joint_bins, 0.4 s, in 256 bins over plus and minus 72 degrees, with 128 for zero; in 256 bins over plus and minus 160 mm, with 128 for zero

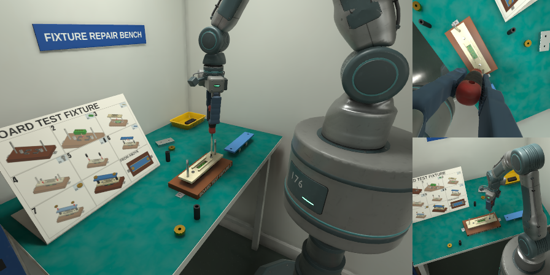R joints 45 21 127 2 31 143, 331 -294 201, 2 0 -100, -15 -99 0, 30. Torso joints 258. Base. Camera 589 408 483, -29 -86 -43, -95 32 0

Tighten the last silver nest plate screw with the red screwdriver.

128 127 127 127 130 128 60 128 128 128 128
